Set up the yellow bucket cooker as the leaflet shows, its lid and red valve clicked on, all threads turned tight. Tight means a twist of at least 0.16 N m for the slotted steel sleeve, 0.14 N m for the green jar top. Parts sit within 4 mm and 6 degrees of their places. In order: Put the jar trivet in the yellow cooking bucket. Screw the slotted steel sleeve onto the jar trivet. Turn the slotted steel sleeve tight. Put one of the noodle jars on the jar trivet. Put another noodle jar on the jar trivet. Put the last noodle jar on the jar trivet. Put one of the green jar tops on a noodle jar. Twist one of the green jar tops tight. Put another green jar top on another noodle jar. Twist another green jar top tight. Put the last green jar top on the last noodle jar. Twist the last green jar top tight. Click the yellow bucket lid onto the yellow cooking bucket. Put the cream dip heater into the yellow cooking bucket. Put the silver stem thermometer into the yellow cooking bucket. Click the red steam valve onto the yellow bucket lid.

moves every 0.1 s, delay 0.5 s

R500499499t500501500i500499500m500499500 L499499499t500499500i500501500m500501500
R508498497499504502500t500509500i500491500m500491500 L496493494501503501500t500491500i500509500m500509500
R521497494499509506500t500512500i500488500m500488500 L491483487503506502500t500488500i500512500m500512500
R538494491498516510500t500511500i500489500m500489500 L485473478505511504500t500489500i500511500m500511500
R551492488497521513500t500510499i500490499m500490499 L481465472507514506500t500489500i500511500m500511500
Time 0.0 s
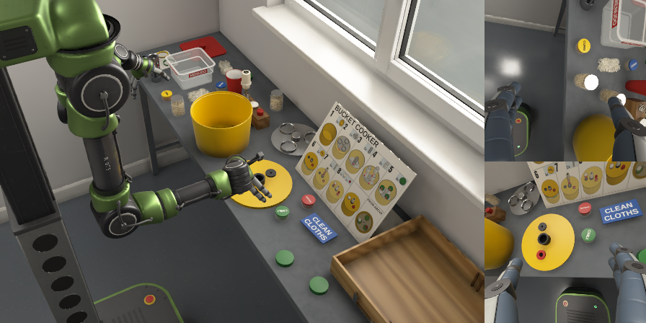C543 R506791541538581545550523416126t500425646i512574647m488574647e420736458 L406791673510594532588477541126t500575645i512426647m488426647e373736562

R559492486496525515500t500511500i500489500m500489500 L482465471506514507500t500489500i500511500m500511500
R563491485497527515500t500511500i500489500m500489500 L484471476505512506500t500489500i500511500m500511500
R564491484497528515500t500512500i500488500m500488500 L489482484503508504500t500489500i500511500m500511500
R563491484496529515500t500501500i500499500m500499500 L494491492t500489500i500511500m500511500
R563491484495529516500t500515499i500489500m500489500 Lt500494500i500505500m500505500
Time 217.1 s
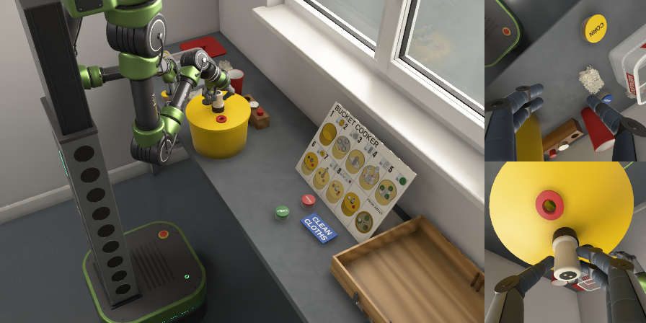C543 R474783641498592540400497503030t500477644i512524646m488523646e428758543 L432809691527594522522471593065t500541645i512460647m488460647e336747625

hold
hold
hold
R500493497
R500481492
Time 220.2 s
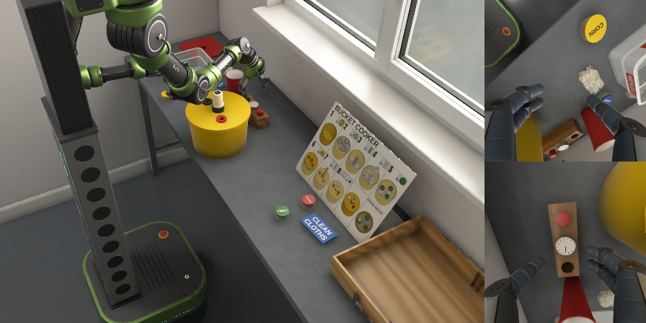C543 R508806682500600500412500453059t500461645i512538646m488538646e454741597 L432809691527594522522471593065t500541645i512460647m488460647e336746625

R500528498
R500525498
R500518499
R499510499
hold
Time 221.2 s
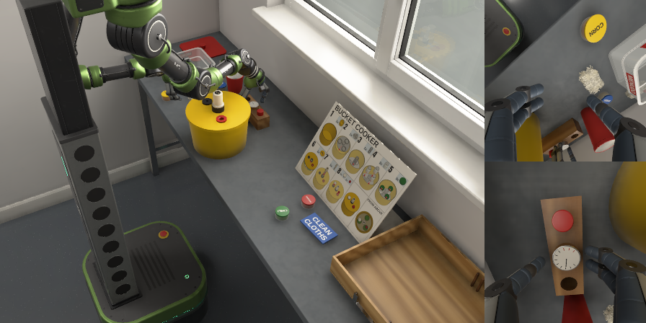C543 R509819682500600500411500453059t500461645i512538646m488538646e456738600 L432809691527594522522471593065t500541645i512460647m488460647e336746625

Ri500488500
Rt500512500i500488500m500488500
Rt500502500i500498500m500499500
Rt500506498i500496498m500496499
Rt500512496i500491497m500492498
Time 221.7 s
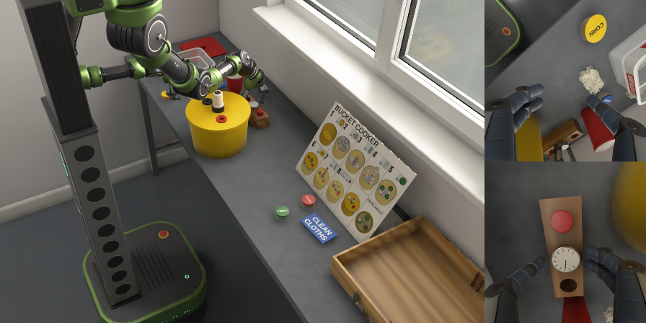C543 R508820682500600500412500453056t500463645i512536646m488536646e456738600 L432809691527594522522471593065t500541645i512460647m488460647e336746625

Rt500515495i500488497m500489497
R500497499m500489497
R500486499t500514496i500487497m500487497
R499472499
R498455498500499500500
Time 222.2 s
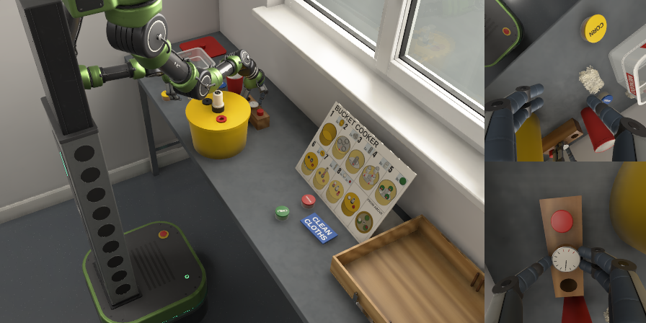C543 R508820682500600500412500453037t500473645i512527646m488527646e456738600 L432809691527594522522471593065t500541645i512460647m488460647e336746625

R496444497500498500500m500488497
R488440494500497499500
R479440490500496499500
R469443485500495500500
R464445482500494500500
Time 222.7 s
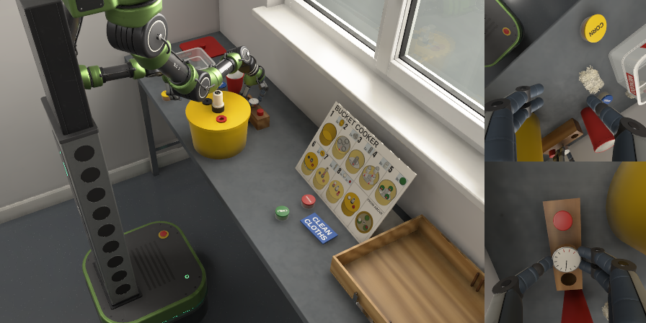C543 R509814682500600500412500453035t500474644i512526646m488526646e455739599 L432809691527594522522471593065t500541645i512460647m488460647e336746625

R460450478500493500500
R456456475500493500500
R453466469500493501500
R449476464499493501500
R448486460499493501500
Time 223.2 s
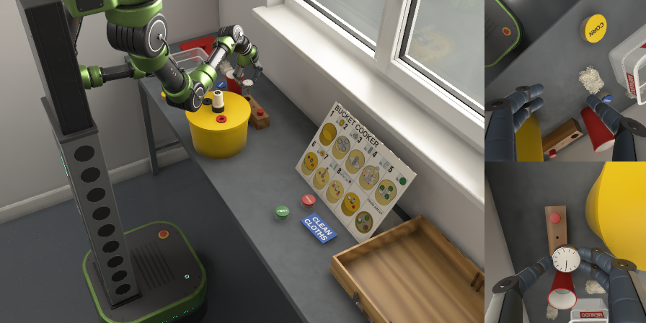C543 R501789679501600501414501449035t500474644i512526646m488526646e450745592 L432809691527594522522471593065t500541645i512460647m488460647e336746625

R448492460498493501500
R454497463498493501500
R461501469499493501500
R474509479499495501500
R486514488499497501500
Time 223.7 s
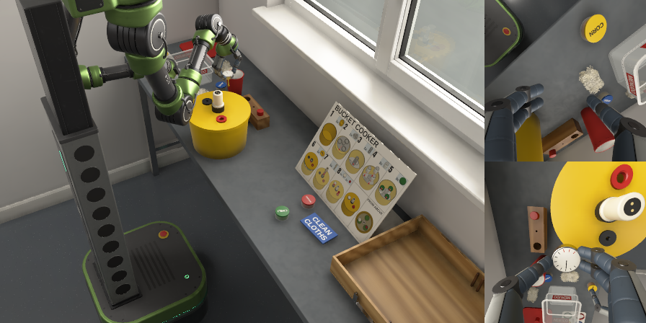C543 R481773667501600501420502440035t500474644i512526646m488526646e442751582 L432809691527594522522471593065t500541645i512460647m488460647e336747625

R494513495
hold
hold
hold
hold
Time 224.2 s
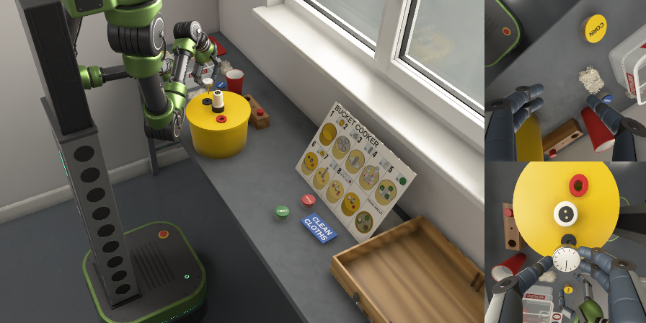C543 R464773654500600500426500433035t500474644i512526646m488526646e434756568 L432809691527594522522471593065t500541645i512460647m488460647e336747625

R500504499500499502500
R501509499499499503500
R501514499
R501516499
R500519500
R499521499
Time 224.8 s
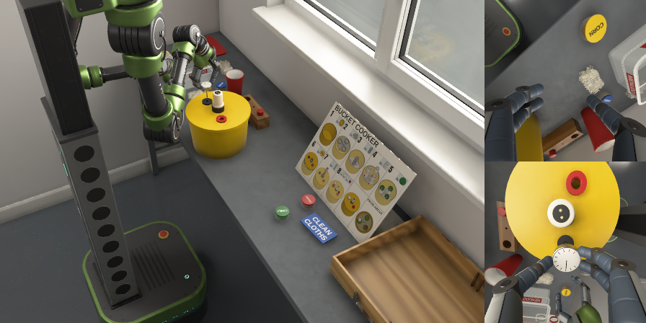C543 R463776654500600499427499432035t500474644i512526646m488526646e434757566 L432809691527594522522471593065t500541645i512460647m488460647e336747625

R499521499
R499521499
R500518499
R500515499
R500509499
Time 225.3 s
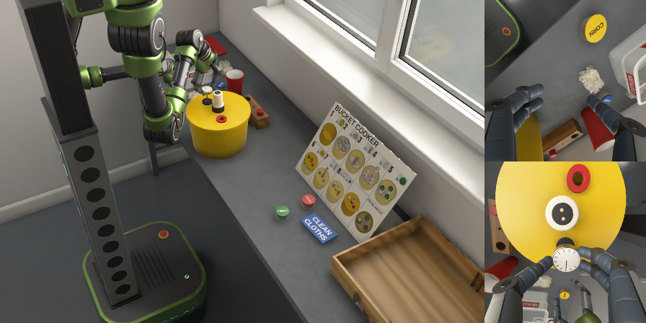C543 R463782654497600498427497431035t500474644i512526646m488526646e434757565 L432809691527594522522471593065t500541645i512460647m488460647e336747625

hold
R499501499
hold
hold
Rt500507499i500493499m500494499
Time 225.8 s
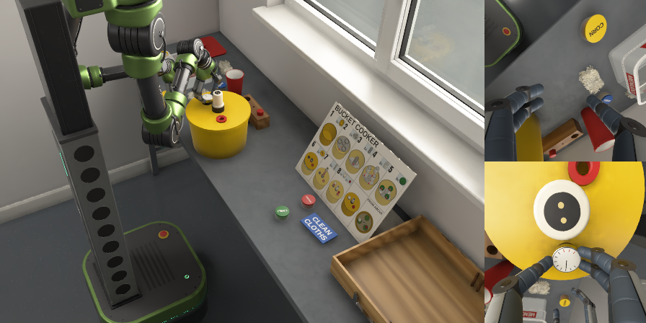C543 R463790654497600498427497431035t500474644i512526646m488526646e433757562 L432809691527594522522471593065t500541645i512460647m488460647e336747625

Rt500501500i500499500m500500501
Rt500499500i500501500m500502500
Rt500498500i500502500m500502500
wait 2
R500493499
R500482500501501500500
R505474504503503498500
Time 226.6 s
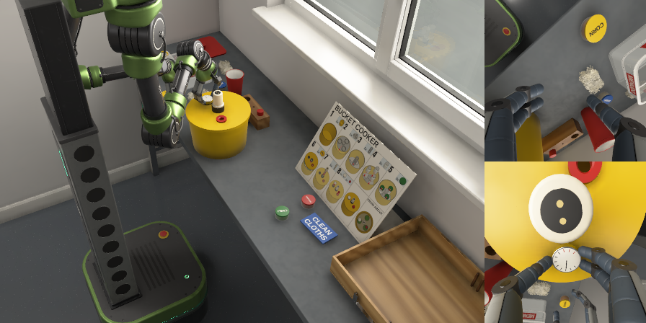C543 R463792654497600498427497431038t500472645i512528647m488528647e433757561 L432809691527594522522471593065t500541645i512460647m488460647e336747625

R513473511506505497500t500499500i500501500
R526477519508507495500t500498500m500501500
R541484526509508495500
R553491528508508495500t500498501
R561500524506507497500
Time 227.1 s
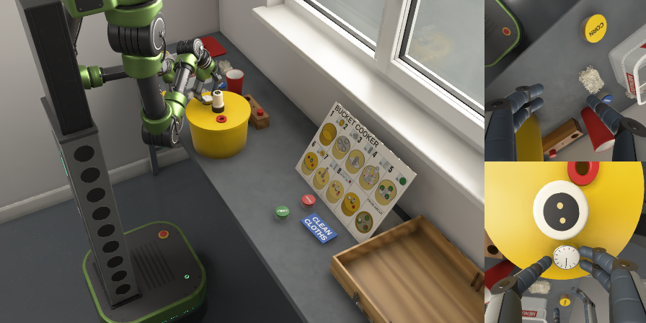C543 R463788654497600499427497432040t500471645i512529647m488529647e433757562 L432809691527594522522471593065t500541645i512460647m488460647e336747625

R565507519503507498500
R566512515500506500500
R563520512498506501500
R559529510495506503500
R550539507493506504500
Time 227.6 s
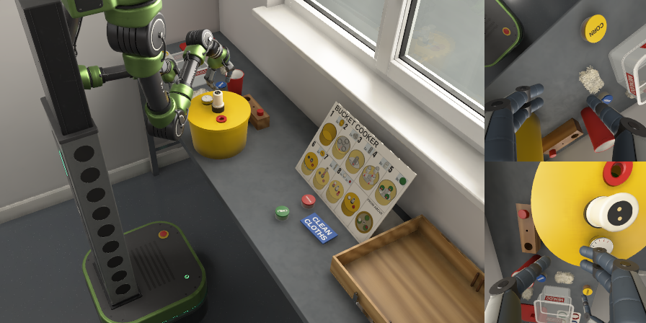C543 R479781664504599510420509440043t500469645i512530647m488530647e436756569 L432809691527594522522471593065t500541645i512460647m488460647e336747625

R539546504492506505500
R526546500493505505500
R513539498495504504500
R505526498497502503500
hold
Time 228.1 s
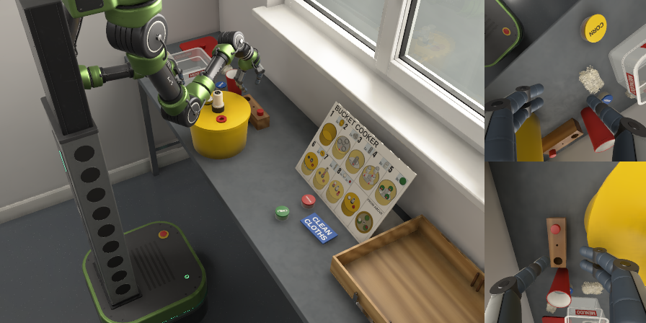C543 R507789670503600507415506448044t500469646i512530647m488530647e448751581 L432809691527594522522471593065t500541645i512460647m488460647e336747625

R500504499
R499500499
hold
hold
R499509499
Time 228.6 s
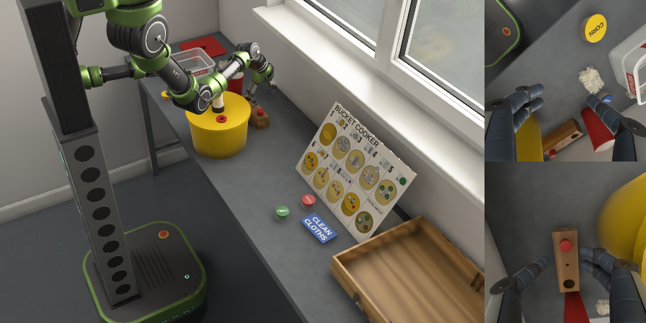C543 R516806670496600498412495453044t500469646i512530647m488530647e456744590 L432809691527594522522471593065t500541645i512460647m488460647e336746625

R499518498
R498526498
R498528498
R498525498
R498519498
R499511499
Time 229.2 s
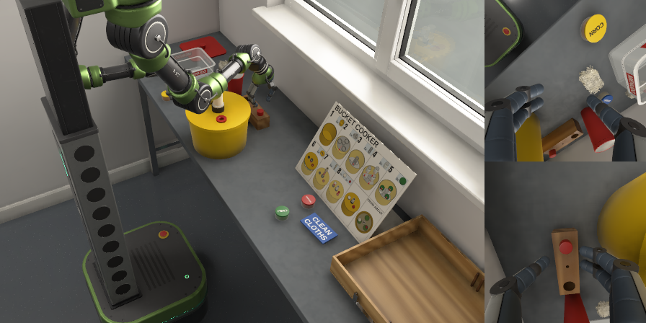C543 R516808670496600498412495453044t500469646i512530647m488530647e456744590 L432809691527594522522471593065t500541645i512460647m488460647e336746625

hold
hold
hold
Rt500505500i500496500m500496500
Rt500513500i500488500m500488500
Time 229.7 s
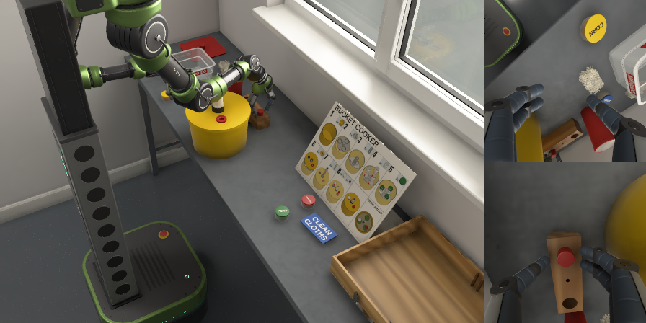C543 R515819670496600498412495453044t500469646i512530647m488530647e457743591 L432809691527594522522471593065t500541645i512460647m488460647e336746625

Ri500488500m500488500
Rt500511500i500488500m500488500
Rt500508497i500494498m500494498
Rt500517492i500488495m500488495
Rt500526486i500480491m500481491
Rt500526487i500479491m500479491
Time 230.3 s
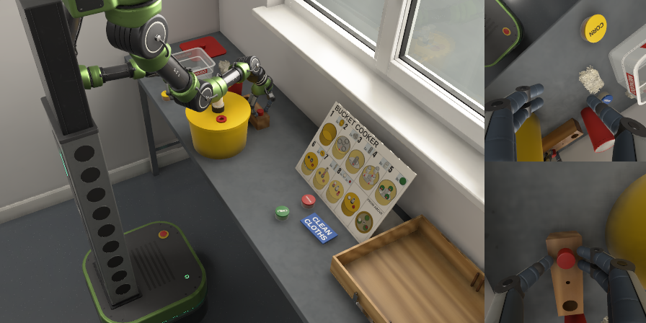C543 R515820670496600498412495453029t500476646i512523647m488523647e457743591 L432809691527594522522471593065t500541645i512460647m488460647e336746625

R500497499i500478491
R500485499499500501500t500524488
R500471498
R502454494498500503500
R503444488498500504500
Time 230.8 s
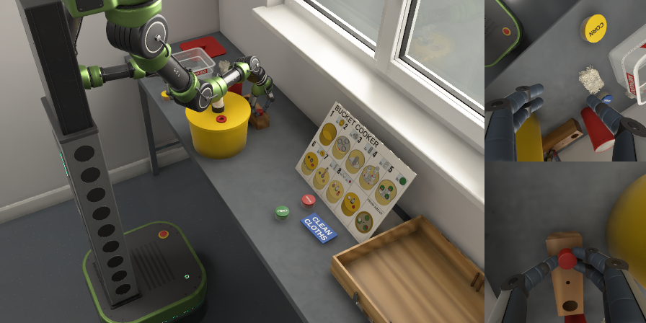C543 R515820670496600498412495453017t500484644i512518646m488518646e457743591 L432809691527594522522471593065t500541645i512460647m488460647e336746625

R501440479499499502500
R494443471
R483451462501499499500
R474458456
R466468451501499499500
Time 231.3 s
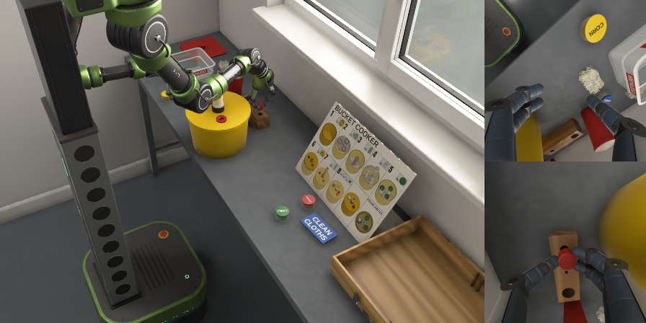C543 R516809669494600496412493453017t500484644i512518646m488518646e457744590 L432809691527594522522471593065t500541645i512460647m488460647e336746625

R462475449
R458482449500499499500
R455487450
R451492453
R449496458
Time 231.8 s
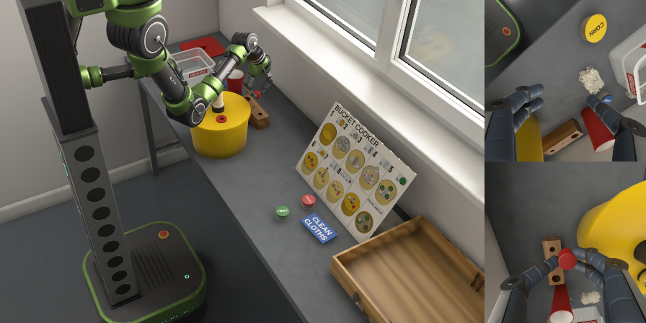C543 R510787655494600497412493452017t500484644i512518646m488518646e452750580 L432809691527594522522471593065t500541645i512460647m488460647e336746625

R453501466499501500500
R461507476
R474514486500502500500
R487518493
R495514497500501500500
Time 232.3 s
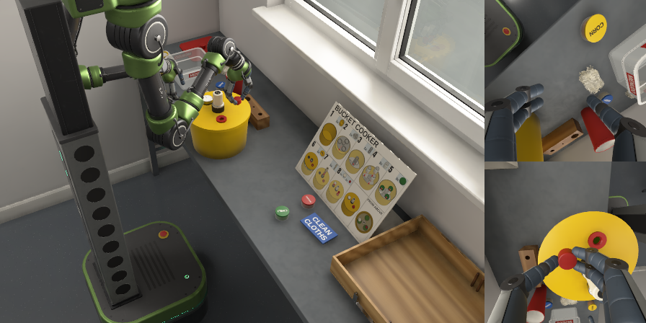C543 R491780634496600498413495451017t500484644i512518646m488518646e438757561 L432809691527594522522471593065t500541645i512460647m488460647e336747625

R499508499t500523489i500477490m500479491
hold
hold
hold
R500503501498500502500
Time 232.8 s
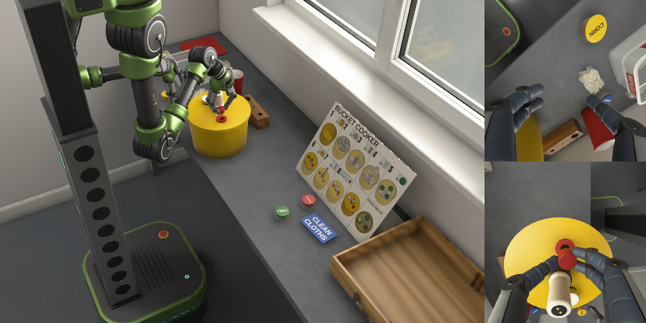C543 R478784626496600498412496453017t500484644i512518646m488518646e429758547 L432809691527594522522471593065t500541645i512460647m488460647e336747625

R501507501496500503500
R501511501496500503500
R501514501
R500515500
R499515499
R499516499
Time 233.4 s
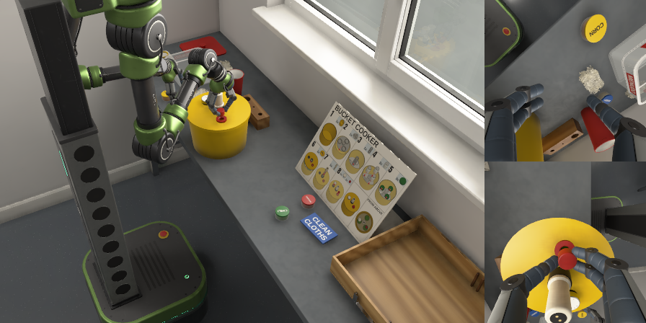C543 R478786626495600497412495453017t500484644i512518646m488518646e429758547 L432809691527594522522471593065t500541645i512460647m488460647e336747625

R500518499
Rt500524488i500479492m500480492
hold
R499513499
hold
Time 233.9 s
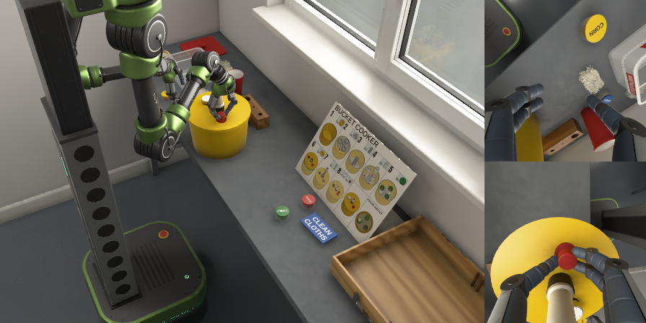C543 R478791627493600494412491453017t500484644i512518646m488517646e430758548 L432809691527594522522471593065t500541645i512460647m488460647e336746625

hold
R499507498t500512496i500488497m500489497
R499501498t500499500i500499500m500499500
R499500499t500499500i500501500m500501500
Rt500498500i500503500m500503500
Rt500498500i500504500m500504500
Rt500493501i500506500m500507500
Rt500490501i500506500m500507500
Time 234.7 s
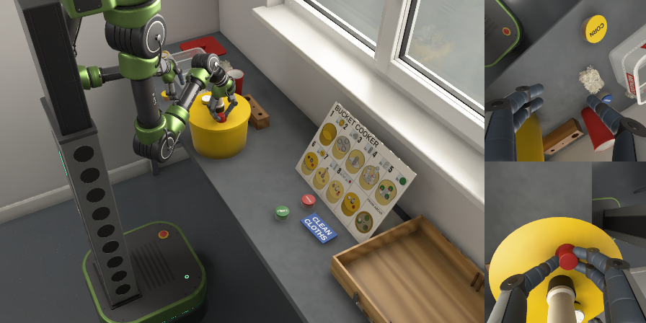C543 R478792627493600494412491453017t500485643i512519646m488518646e430758548 L431809691527594523522471593065t500541645i512460647m488460647e336747625

R499498499t500492501i500504500
R499491499501500499500t500495501
R499483498502500498500
R498481498503500497500
R498483497504500496500t500499501
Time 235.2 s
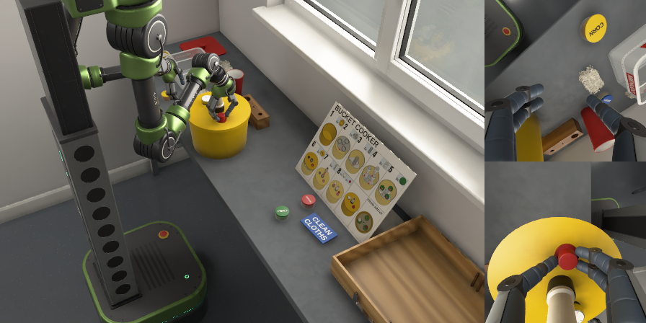C543 R478792627493600494412491453026t500480643i512524646m488523646e430758548 L432809691527594522522471593065t500541645i512460647m488460647e336747625

hold
hold
hold
hold
hold
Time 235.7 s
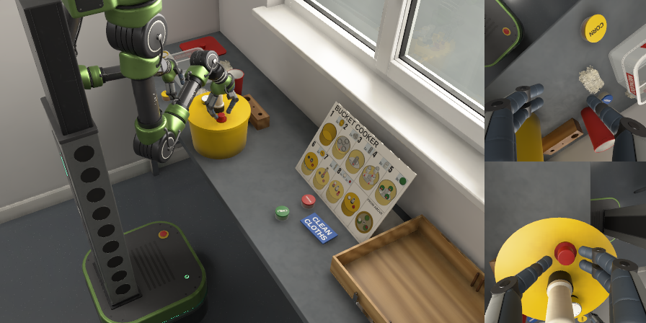C543 R478788627495600496412493453039t500472645i512528646m488528646e430758547 L432809691527594522522471593065t500541645i512460647m488460647e336747625

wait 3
Rt500505500i500496501m500496501
hold
Rt500506500i500495500m500496500
Rt500506500i500494500m500495500
Rt500505500i500494500m500494500
Rt500506500i500494500
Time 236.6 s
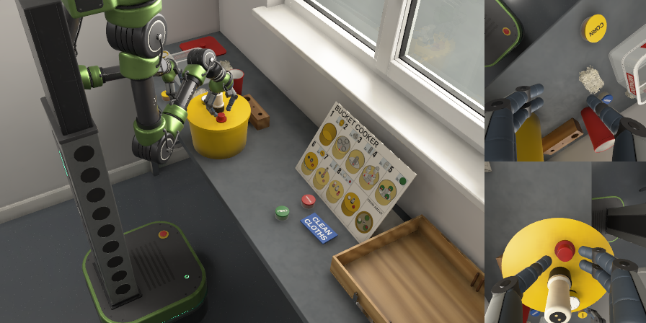C543 R478785626497600498412497453040t500471646i512528646m488528646e429758546 L432809691527594522522471593065t500541645i512460647m488460647e336747625

Rt500506500i500494500m500495500
Rt500506500i500494500m500494500
Rt500506500i500494500
Ri500494500m500494500
Rm500494500
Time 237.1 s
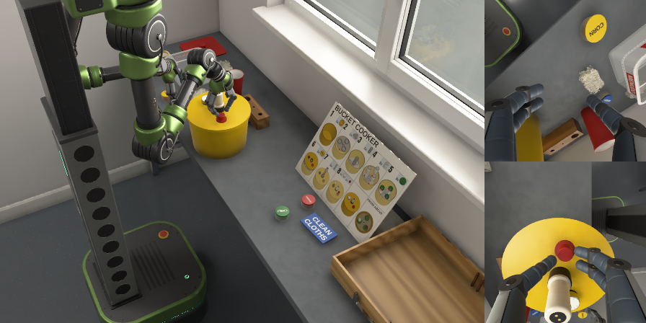C543 R478785626497600498412496453025t500479646i512521647m488522647e429758546 L432809691527594522522471593065t500541645i512460647m488460647e336747625

Rt500509496i500492497m500493497
R499503500t500501500i500499500m500498500
R499508499
R499512499i500502501m500501501
R500513499
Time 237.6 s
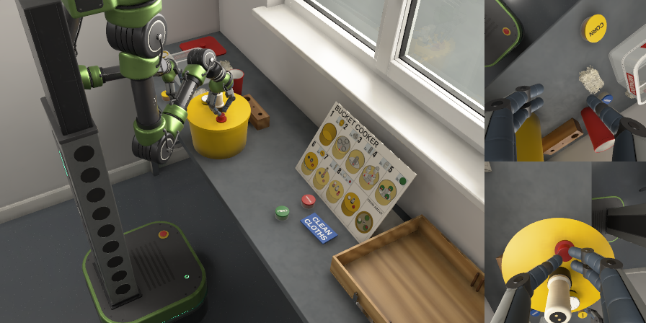C543 R478785626497600498412496453008t500488646i512513647m488514647e429758546 L432809691527594522522471593065t500541645i512460647m488460647e336747625

R499513499t500498501
R499513499500500500500t500497501
hold
Rt500496502
Rt500498501
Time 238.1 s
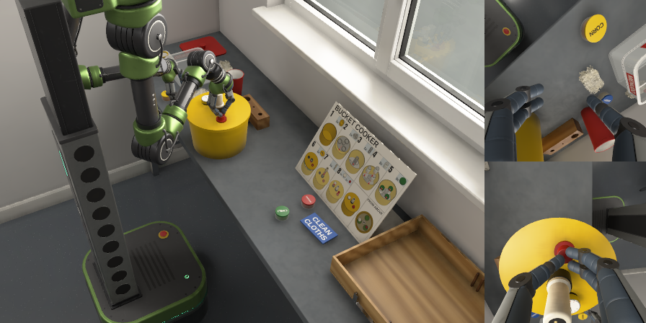C543 R478787626497600498412497453002t500491645i512510647m488510647e429758545 L432809691527594522522471593065t500541645i512460647m488460647e336747625

Rt500505498i500495498m500495498
R500506499t500502499i500498499m500498499
R500495499t500488501i500511501m500511501
R500484498500501500500t500472503i500528502m500527502
R500477497502503498500t500468502i500531501m500531501
R502478491505506496500m500522500
